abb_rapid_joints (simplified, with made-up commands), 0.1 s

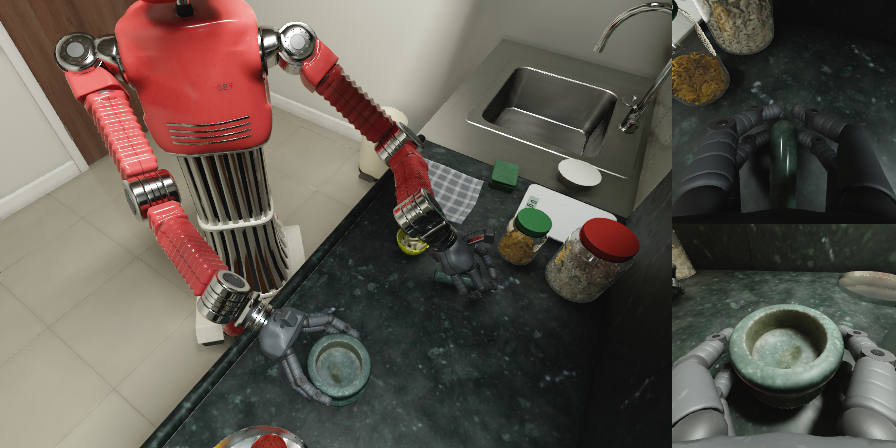R joints 61 -18 -24 40 53 -37 44, 752 212 35, 54 77 -36, 82 -57 0, 108, tips 18 -60 147, 18 64 147, -18 57 147, -18 -53 147. L joints 49 44 -28 86 7 -96 160, 634 559 32, 33 65 -68, 89 -45 0, 9, tips 18 15 143, 18 -10 142, -18 -22 146, -18 23 146. Torso joints 366. Camera 999 145 721, -64 15 -76, 19 98 3
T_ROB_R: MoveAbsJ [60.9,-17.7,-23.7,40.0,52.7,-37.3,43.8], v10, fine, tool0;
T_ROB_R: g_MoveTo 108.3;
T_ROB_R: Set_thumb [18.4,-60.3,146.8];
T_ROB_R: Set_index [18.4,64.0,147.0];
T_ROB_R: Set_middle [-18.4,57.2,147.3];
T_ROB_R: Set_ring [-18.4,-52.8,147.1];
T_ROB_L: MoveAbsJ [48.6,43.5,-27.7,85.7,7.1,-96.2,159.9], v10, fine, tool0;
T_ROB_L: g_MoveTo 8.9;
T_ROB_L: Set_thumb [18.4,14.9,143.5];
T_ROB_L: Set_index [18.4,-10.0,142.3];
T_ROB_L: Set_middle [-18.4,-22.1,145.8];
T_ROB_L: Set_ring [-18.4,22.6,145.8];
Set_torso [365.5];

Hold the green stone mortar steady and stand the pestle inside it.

T_ROB_R: MoveAbsJ [60.9,-17.7,-23.6,39.8,53.0,-37.2,43.4], v20, fine, tool0;
T_ROB_R: g_MoveTo 93.3;
T_ROB_R: Set_thumb [18.4,-47.5,147.9];
T_ROB_R: Set_index [18.4,45.1,149.7];
T_ROB_R: Set_middle [-18.4,42.7,148.2];
T_ROB_R: Set_ring [-18.4,-36.4,146.9];
T_ROB_L: MoveAbsJ [48.7,43.5,-27.7,85.7,7.1,-96.2,159.9], v10, fine, tool0;
T_ROB_L: g_MoveTo 5.0;
T_ROB_L: Set_thumb [18.4,13.9,142.5];
T_ROB_L: Set_index [18.4,-8.0,141.3];
T_ROB_L: Set_middle [-18.4,-7.1,140.8];
T_ROB_L: Set_ring [-18.4,7.6,140.8];
